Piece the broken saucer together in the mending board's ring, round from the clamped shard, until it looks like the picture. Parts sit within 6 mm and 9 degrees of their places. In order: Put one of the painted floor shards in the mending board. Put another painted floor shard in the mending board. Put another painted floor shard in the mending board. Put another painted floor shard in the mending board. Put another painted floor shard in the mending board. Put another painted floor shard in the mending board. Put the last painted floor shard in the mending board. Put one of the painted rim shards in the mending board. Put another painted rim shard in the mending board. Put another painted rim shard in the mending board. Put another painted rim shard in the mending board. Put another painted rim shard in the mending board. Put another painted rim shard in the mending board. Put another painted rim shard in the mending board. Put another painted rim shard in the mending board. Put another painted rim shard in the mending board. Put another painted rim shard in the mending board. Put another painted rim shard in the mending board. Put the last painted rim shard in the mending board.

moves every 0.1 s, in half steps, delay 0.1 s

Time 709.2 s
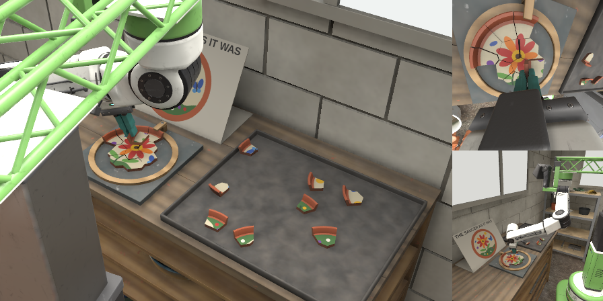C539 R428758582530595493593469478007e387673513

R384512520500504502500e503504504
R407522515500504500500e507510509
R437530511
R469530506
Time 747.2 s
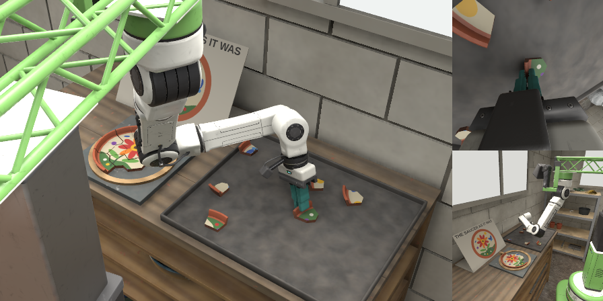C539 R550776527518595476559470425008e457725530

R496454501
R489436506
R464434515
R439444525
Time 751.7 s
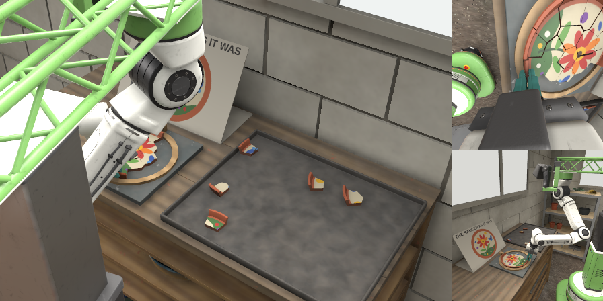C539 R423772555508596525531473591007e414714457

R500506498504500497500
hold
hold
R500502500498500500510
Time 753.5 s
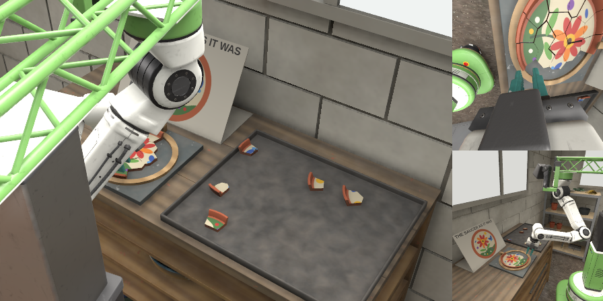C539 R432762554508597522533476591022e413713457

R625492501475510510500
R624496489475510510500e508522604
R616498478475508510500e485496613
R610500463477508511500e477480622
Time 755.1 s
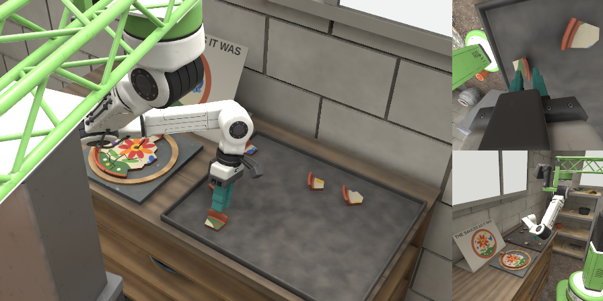C539 R496770521484595474549530582022e422710530

hold
R498510498
R495520497
R495520495
R497516494
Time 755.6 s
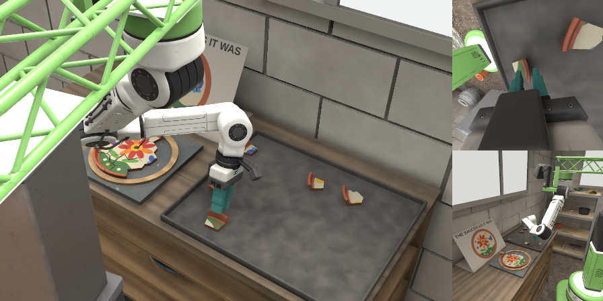C539 R495772520485595474549530582022e422711529

R499514496
R500512498
R498506498
hold
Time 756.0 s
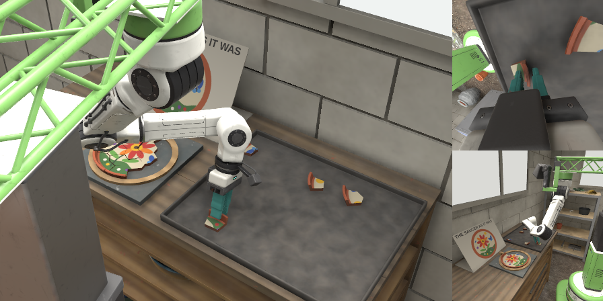C539 R495776519485595474549530582022e421711528

hold
R500500500500500500478
hold
hold
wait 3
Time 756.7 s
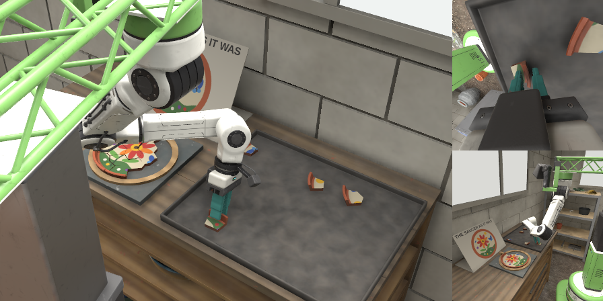C539 R495776519485595474549530582018e421711528

hold
hold
hold
hold
Re500508488
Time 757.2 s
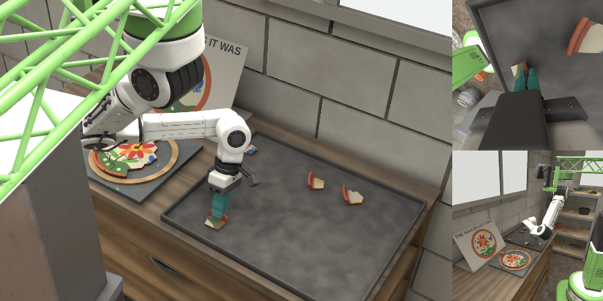C539 R495776519485595474549530582008e421711528

Re501524464
Re504536445
Re510538438
Re512536438
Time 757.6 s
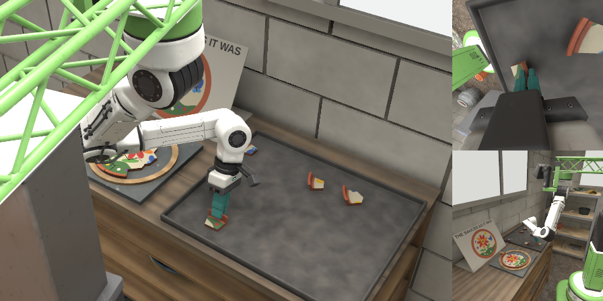C539 R495776519485595474549530582008e422716521

Re514532440
Re518530443
Re521528445
Re521526449
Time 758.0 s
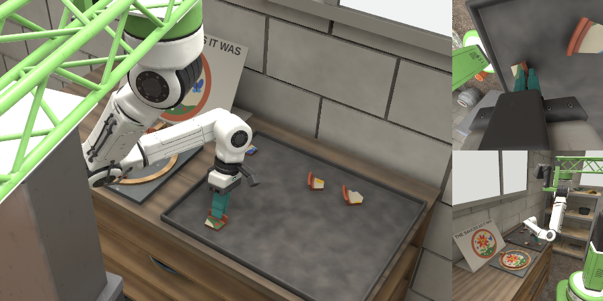C539 R495776519485595474549530582008e425723508

R500492500
R500482498
R500462502500504500500e490484542
R499440510500506500500e480464586
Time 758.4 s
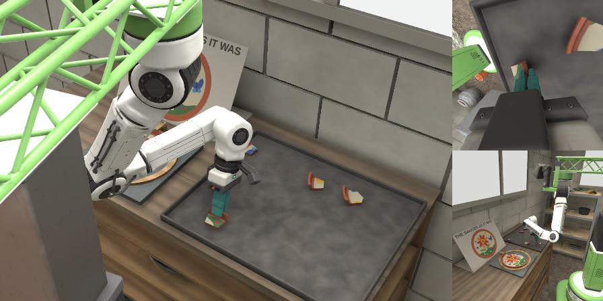C539 R495773519485595474549530582008e427726501

R497436535500520500500e485450611
R494444561500538500500e495440622
R489462584500556500500e498432619
R481480597500570500500e498428605
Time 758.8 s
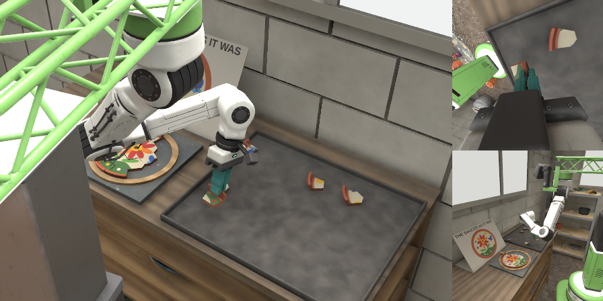C539 R494761529480595478565530570008e424716523

R471490597500576500500e491424584
R466494590500578500500e483422567
R458496576500580500500e473420550
R450498563500580500500e462422533
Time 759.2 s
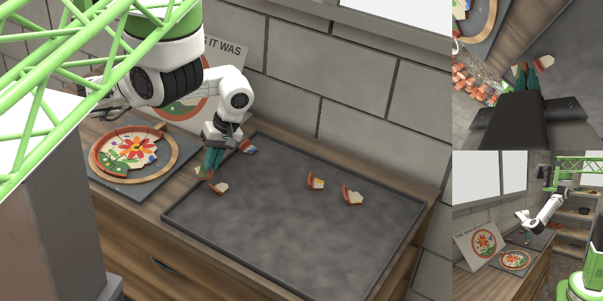C539 R487759549471595492592530523008e423700542

R442498548500580500500e450418519
R436498537500580500500e442416504
R429498524500578500500e434412489
R421500513500578500500e428408476
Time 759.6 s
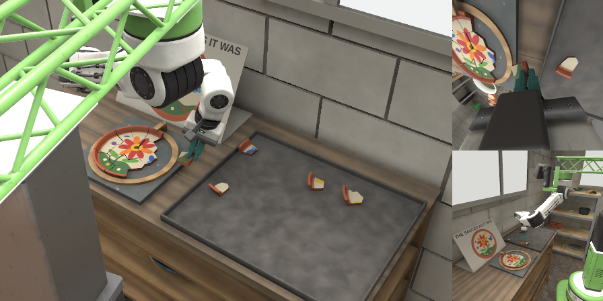C539 R474759559472595511589530467008e413682547

R413502500500580500500e426402462
R408504489500580500500e415418427
R402504475498576500500e407440386
R402506465498572500500e412450363
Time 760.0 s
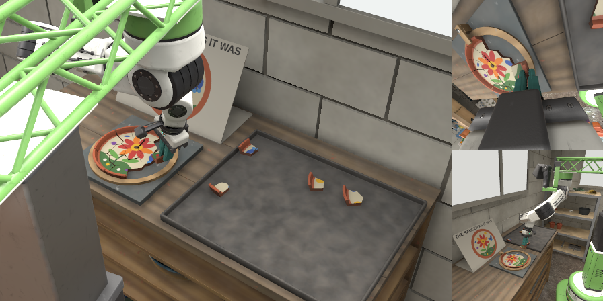C539 R455760558483595525556530423008e397663538

R419514467500558500500e445458393
R442526474500542500500
R468528484500524500500
R487522494
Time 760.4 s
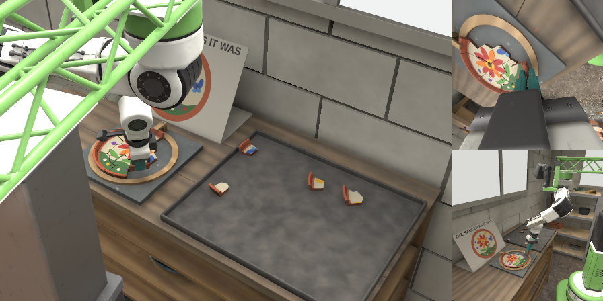C539 R440764552493595529522530407008e384654516

R498512498
hold
hold
hold
Re492516475
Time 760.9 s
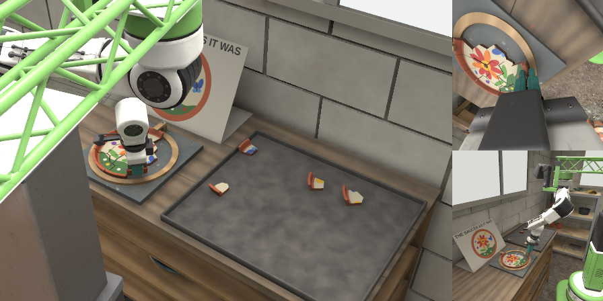C539 R439766551494595529521530407008e384654515

Re488542441
Re487556421
Re493560418
Re499564417
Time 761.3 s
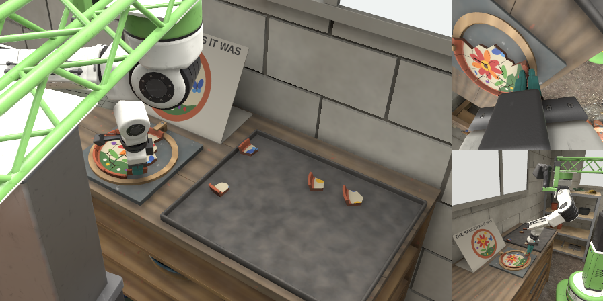C539 R439766551494596529521530407008e382661505

Re507568416
Re513566421
Re522568424
Re528570425
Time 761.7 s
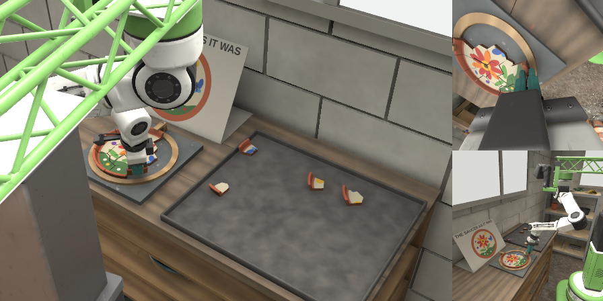C539 R439766552494596529521530407008e383675488

Re535570429
R500500500e538564442
R498504502494502499500e528546472
R499506504488502498500e513524506
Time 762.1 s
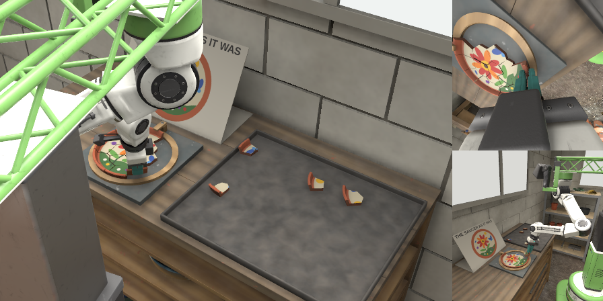C539 R439766552494595529521530407008e390690473

R499506506488500498500
R499508506488500498500
R497506506488502498500
R499508504490502497500
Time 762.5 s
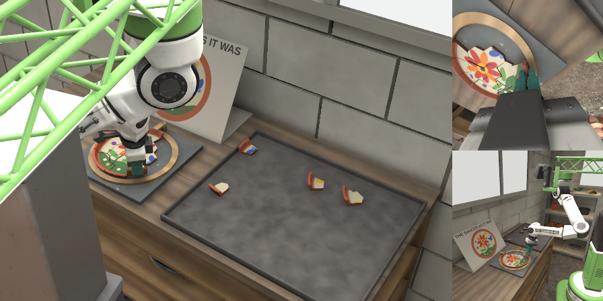C539 R439768553496598520521521404008e391693476

R500510502
R498510500
R494508503
R495506505504500501500
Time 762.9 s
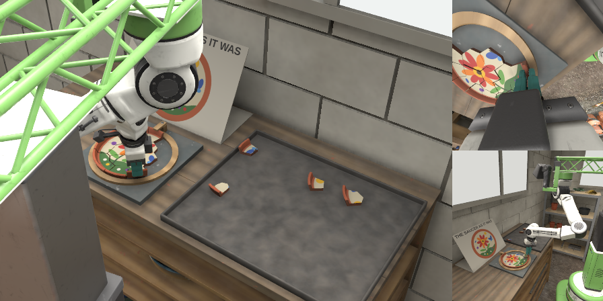C539 R438770553497599516520516403008e391693479

R498506502510500503500
R499506496515500504500
R499506496519500503500
R502506498516500502500
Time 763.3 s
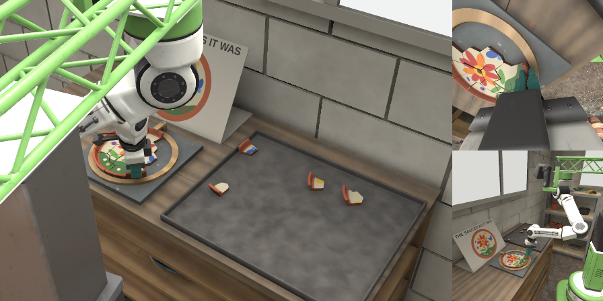C539 R437771554495597522520523405008e392694476

R502506500
R500504500502500502500
hold
hold
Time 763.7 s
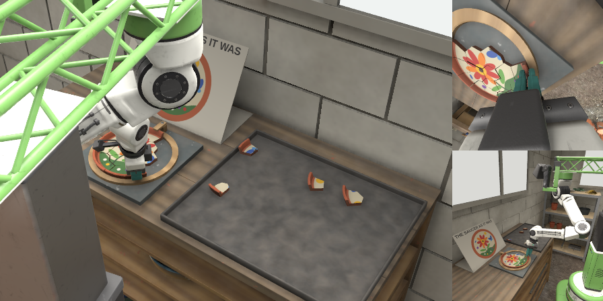C539 R437773554494595529519530407008e393695472

R502500500500500500510
R502500500500500500508
hold
hold
hold
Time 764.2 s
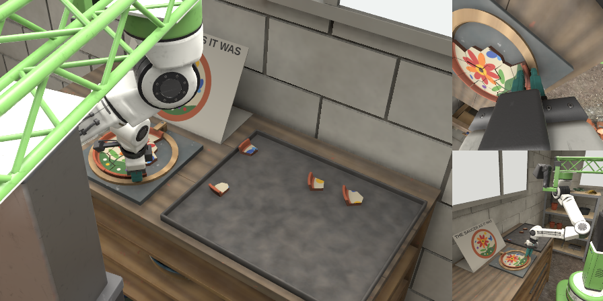C539 R438773554494595529519530407018e393695472

hold
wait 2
R499490496
R501478494500500500507
R511460490500504500500e493488493
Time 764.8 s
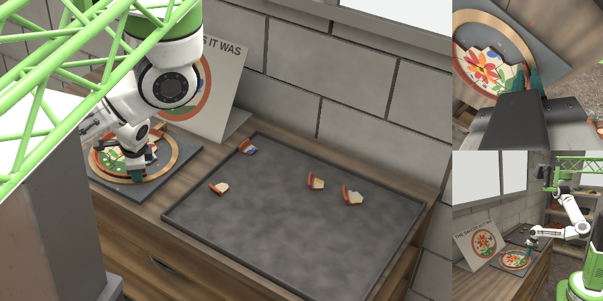C539 R438771553494595529519530407016e393694472

R525450492500512500500e490484503
R555458501500528500500e488488532
R584474511500546500500e491496564
R606488510500558500500e496502585
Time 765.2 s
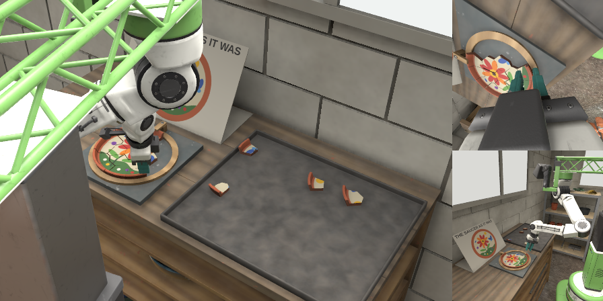C539 R446763552498595530505530405023e391691474

R615494500500566500500e503504594
R619500484500568500500e509506592
R617504468500568500500e514508587
R605508455500564498500e519508576
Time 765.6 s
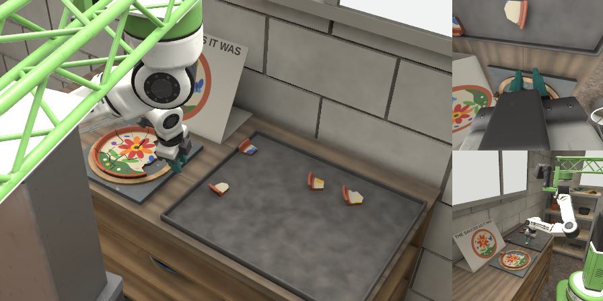C539 R471762551512595527459530414023e391692493

R590514451500556498500e523512563
R566524463500538500500e524518545
R542534480500522500500e522520527
R521532493500510500500e514516512
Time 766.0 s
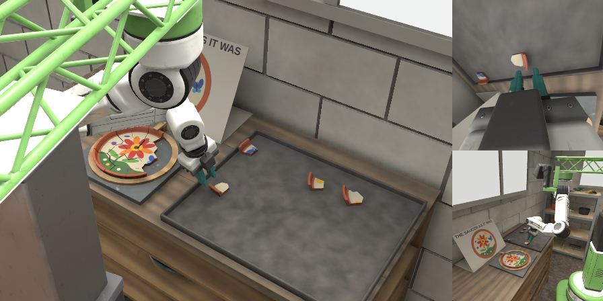C539 R488766542521595522432530433023e396695507

R508522501e507510505
Re502504502
R500502500
hold
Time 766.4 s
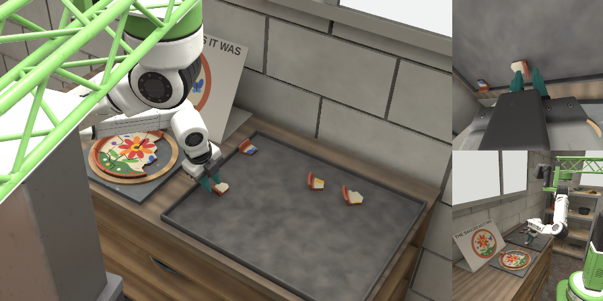C539 R490770542522595521430530435023e398698509

hold
R502510502
R506520503
R506520503
R505516503
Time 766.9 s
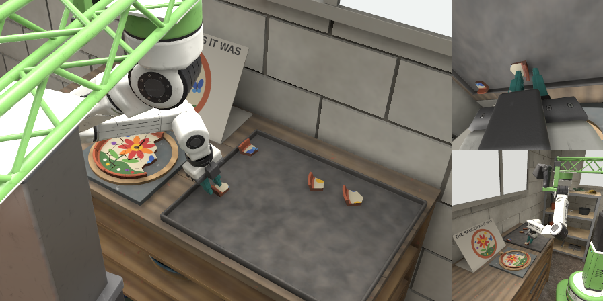C539 R491773543522595521430530435023e399699509

R503514504
R503510504
hold
R500502500
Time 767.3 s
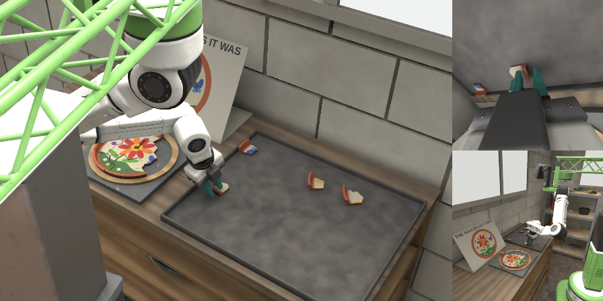C539 R491776543522595521430530435023e400700510

R500500500498500498477
Re501502494
R500500500500500500500
hold
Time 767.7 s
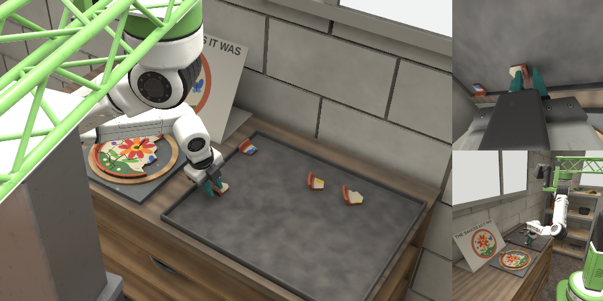C539 R491776543522595520430530435023e400700510

hold
hold
hold
hold
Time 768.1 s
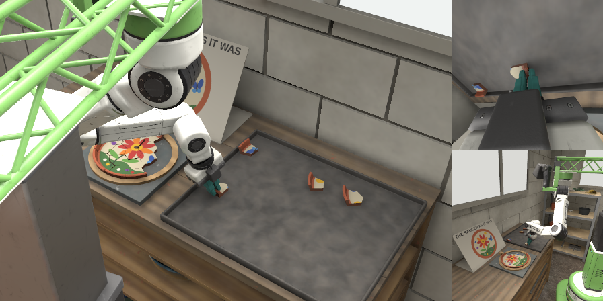C539 R491776543522595520430530435008e400701509

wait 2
R500490500
R500478500
R498458500500498500500
R492440501500492500500
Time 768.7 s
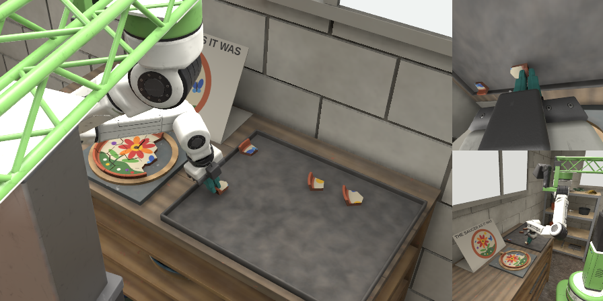C539 R491773543522595520430530435007e400700510

R477438507500478500500e485490478
R461448513500460500500e486502456
R444466520500442500500e491512437
R431484526500430502500e496520426
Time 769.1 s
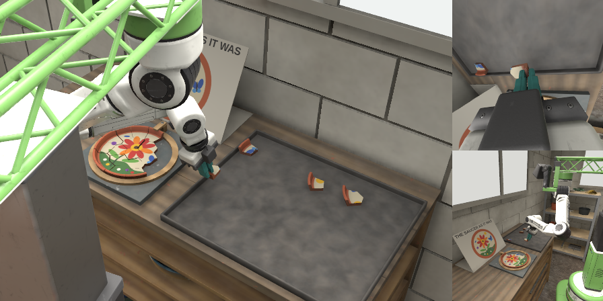C539 R485761545517595525446530421007e397698505

R423494527500422502500e506524426
R421498527500420500500e513528432
R421500527500420500500e520532441
R421502527500422502500e528536452
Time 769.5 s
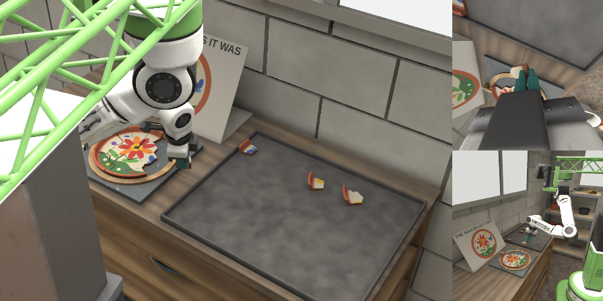C539 R468759551501595530499530405007e397702489

R425504525500424502500e533536463
R433508523500430502500e533536475
R448520519500446502500e528528484
R465528513500464500500e521520489
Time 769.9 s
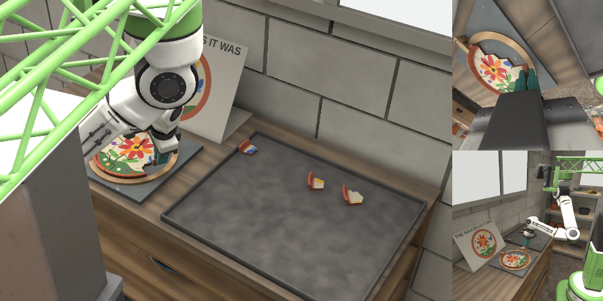C539 R453761557485595526548530417007e404710481

R482526504500482500500e511512492
R494520501e505506495
hold
R500502500500500500500
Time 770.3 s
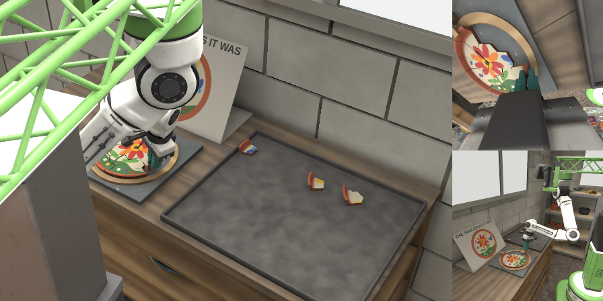C539 R450766558482595524557530424007e407713479

hold
hold
R500502502498500498500
R498504502493500495500
R499506504491500493500
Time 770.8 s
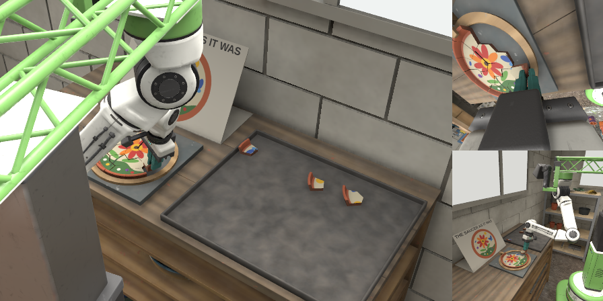C539 R450767558483596522558528423007e407713479

R499508504491500491500
R499508504491500491500
R499508504493500495500
R500510502
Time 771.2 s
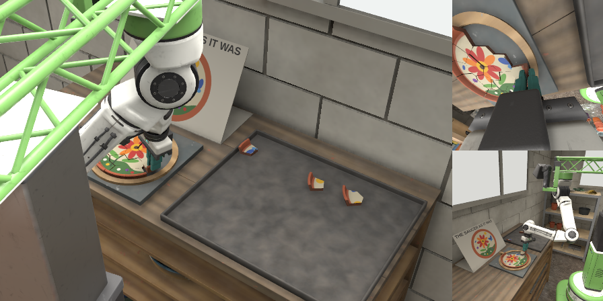C539 R449768559489598516559519422007e408714481

R498510500
R494508501
R492508503502500502500
R496508501507500505500
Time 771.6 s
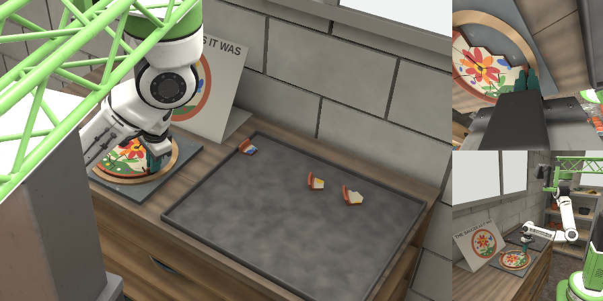C539 R448770559489598515559519422007e408714481

R500508498511500509500
R504506497514500510500
R502506498509500509500
R500504500
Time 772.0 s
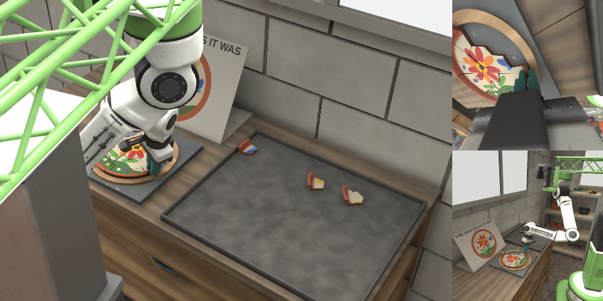C539 R448772559483596523558529424007e408714479

R500502500
hold
hold
R500500500500500500510
R500500500500500500507
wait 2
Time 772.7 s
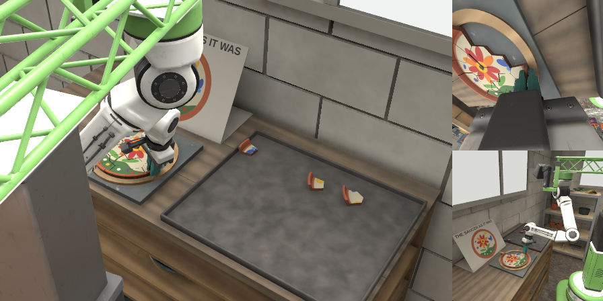C539 R448773559482595524558530424007e408714479

hold
hold
hold
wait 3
R502490498
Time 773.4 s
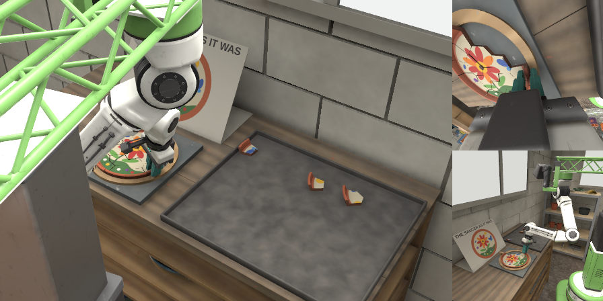C539 R448773559482595524558530424014e408714479

R505478495500500500508
R516460496e505504503
R530448500498498498500e515514518
R557454520495492495500e539536551
